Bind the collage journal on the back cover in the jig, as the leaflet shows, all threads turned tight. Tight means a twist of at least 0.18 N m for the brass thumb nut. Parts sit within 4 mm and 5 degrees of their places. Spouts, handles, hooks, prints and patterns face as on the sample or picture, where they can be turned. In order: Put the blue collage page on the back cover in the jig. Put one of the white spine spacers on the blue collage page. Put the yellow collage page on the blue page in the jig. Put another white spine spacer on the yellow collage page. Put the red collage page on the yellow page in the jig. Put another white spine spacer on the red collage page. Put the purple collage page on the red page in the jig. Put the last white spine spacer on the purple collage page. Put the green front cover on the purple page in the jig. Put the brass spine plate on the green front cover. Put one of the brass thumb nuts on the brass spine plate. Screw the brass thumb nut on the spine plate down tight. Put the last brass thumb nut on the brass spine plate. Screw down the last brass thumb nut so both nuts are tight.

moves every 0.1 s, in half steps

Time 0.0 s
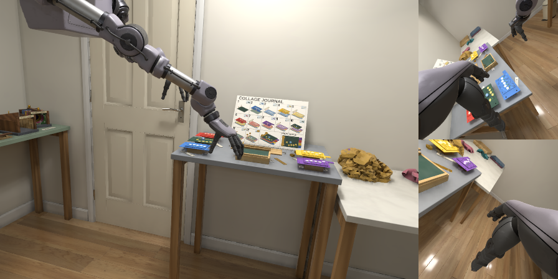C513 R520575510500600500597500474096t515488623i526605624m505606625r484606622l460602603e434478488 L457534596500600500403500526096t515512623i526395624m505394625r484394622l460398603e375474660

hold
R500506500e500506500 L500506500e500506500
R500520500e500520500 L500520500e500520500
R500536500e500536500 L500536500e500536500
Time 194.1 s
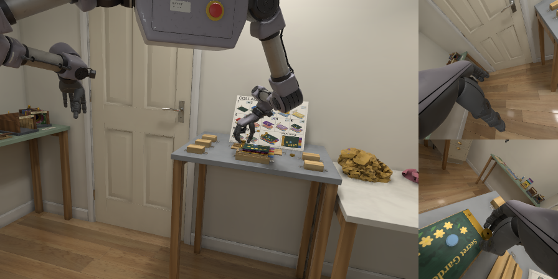C513 R547578583500600501402500480029t516525624i522568626m505568626r489540566l473537559e573517509 L381544505500600500526500403096t515512623i526395624m505394625r484394622l460398603e366484402

R497498501497438501500t499505500i499494500m500494500
R498498499497462501500
Rt500504500i499494500
R503500499498496499500t500502499i500497499m500498499
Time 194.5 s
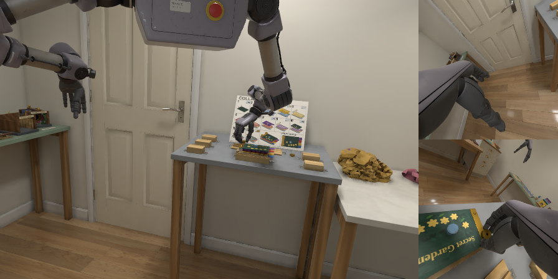C513 R547578582499600501409500458020t515528625i522563626m505564626r489540566l473537559e566517517 L381544505500600500526500403096t515512623i526395624m505394625r484394622l460398603e366484402

Rt501508498i500495498m500495498r500500499l500501499
Rt501514496i499492497m500492496r500500497l500500497
R500498500498508499500t502516495i499491497m500491496
R500498500500524500500t502516495i499491497m500490496r500500497l500500498
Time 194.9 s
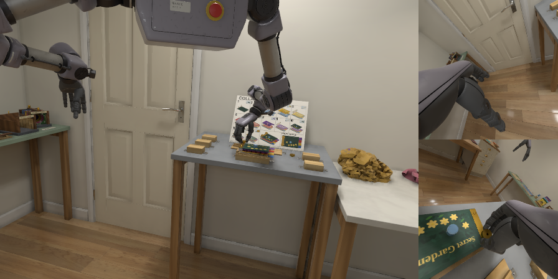C513 R547578583500600500407500462018t515530624i522563625m505563625r489540563l473537557e566517517 L381544505500600500526500403096t515512623i526395624m505394625r484394622l460398603e366484402

R502500501500546500500r500500497l500500498
R500500500500568500500l500500498
R502498501501588498500r500500497l500500498
R502500501501602498500
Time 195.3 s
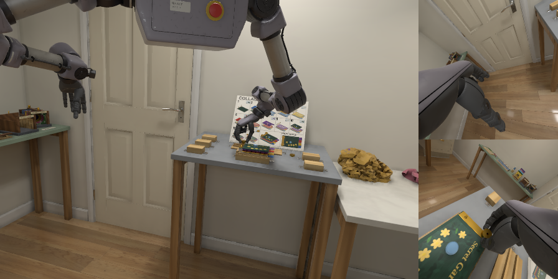C513 R547578583501600499401501513017t515531624i522563625m505563625r489540560l473538554e575517506 L380544505500600500526500403096t515512623i526395624m505394625r484394622l460398603e366484402

R500500500502612501500r500501497l500501498
R502498501502614501500
R502498501502614501500
R501500503503614499500t501515495i499490497r500501498l500501498
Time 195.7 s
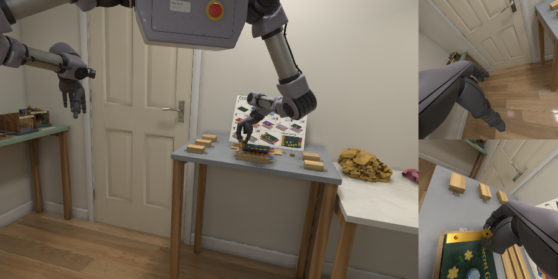C513 R547578583500600499441501581017t516531624i522563625m505563625r488541557l473538553e577520487 L380544505500600500526500403096t515512623i526395624m505394625r484394622l460398603e366484402

R501498503503614499500
R502498501501614498500
R502498501501612498500
R502500501501614496500
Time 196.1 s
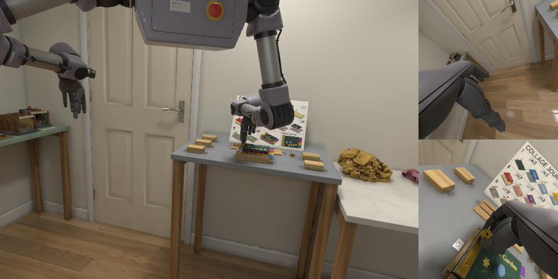C513 R547578583499600499519501598017t515530624i522563625m505562625r488542556l472539551e557529478 L380544505500600500526500403096t515512623i526395624m505394625r484394622l460398603e366484402

R503500502501614496500
R503498502499614497500
R504498501501614498500
R503498502499612497500
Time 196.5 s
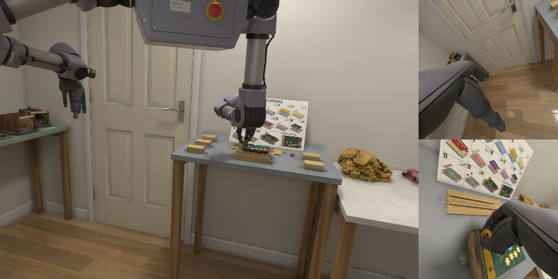C513 R547578583499600500585501552018t515529624i522562625m505562625r488542556l472539551e537532486 L380544505500600500526500403096t515512623i526395624m505394625r484394622l460398603e366484402

R504498501499608497500t500516495i499492498m500493497r500501500l500501500
R503498499499596497500
R503498499500582500500t501509498i500496499m500496499
R503500499500560500500t501500500i500500499m500499500r500499500l500499500
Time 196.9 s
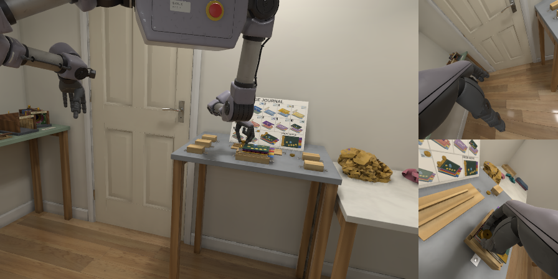C513 R547578583500600501600500491018t514529624i522562625m505562625r488543556l472540551e529529502 L381544505500600500526500403096t515512623i526395624m505394625r484394622l460398603e366484402

R503498499498528499500i500501500m500500499
R502498501498492499500t501500500m500501500
R502498501500458500500t501500500i500501500
R500500500500432500500t501500500i500501500m500502500
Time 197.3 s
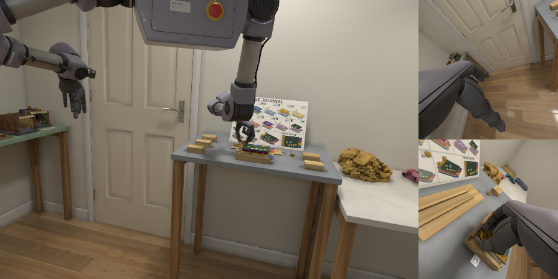C513 R547578583500600500600500502022t515526624i522563625m505563625r488542556l472539551e529529503 L381544505500600500526500403096t515512623i526395624m505394625r484394622l460398603e366484402

R499500497500412500500t500498500i500503500m500503500
R499502497500396500500t500498499i500503500
R501502498500388500500
R500500500502384501500i500502500m500502500r500499503l500500502
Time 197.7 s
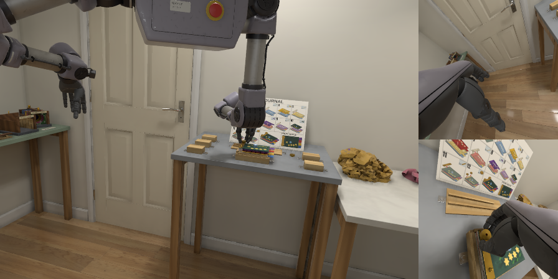C513 R547578583501600499572500569027t515524624i522566625m505566625r488542556l473539551e536532487 L381544505500600500526500403096t515512623i526395624m505394625r484394622l460398603e366484402

R500498500502386501500t500501500i500502500m500502500r500499505l500499505
R498498499502386501500t500501501r500499505
R498498499501386503500r500499506l500499505
R498498499501384503500i500501500r500500505l500499504
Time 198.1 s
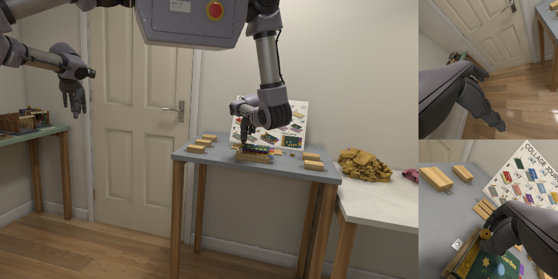C513 R547579583501600499501501600028t515525624i522568625m505568625r489540563l473538557e556529478 L381544505500600500526500403096t515512623i526395624m505394625r484394622l460398603e366484402

R500498500501382503500r500500504
R500498500501382503500l500500502
R500498500501386503500r500500501
R500496500501386503500r500500501
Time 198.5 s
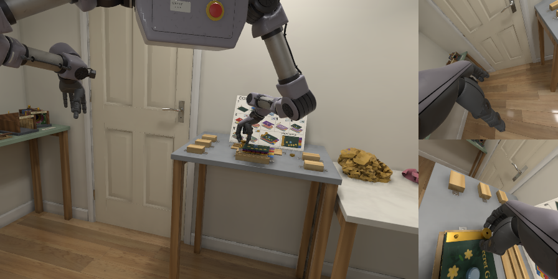C513 R547579583502600500427501568028t515525624i522568625m505568625r489540565l473538559e577520487 L381544505500600500526500403096t515512623i526395624m505394625r484394622l460398603e366484402

R500496500501386503500
R500496500498386503500
R497498501498388503500
R497496501498400503500
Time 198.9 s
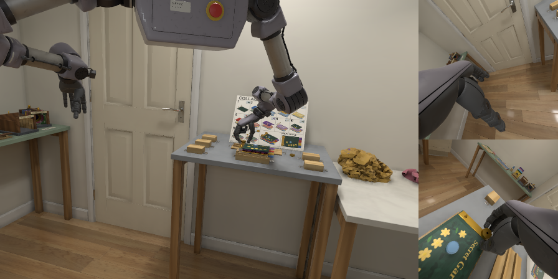C513 R547578583501600501400501497028t515525625i522569625m505568625r489540566l473538559e576517505 L381544505500600500526500403096t515512623i526395624m505394625r484394622l460398603e366484402

R498498499499418502500t500504500i500497500m500496500
R498498499499440502500t500505500i500496500m500495500
R497500501499462502500t500505500i500496500m500495500
Rt500505500i500496500m500494500
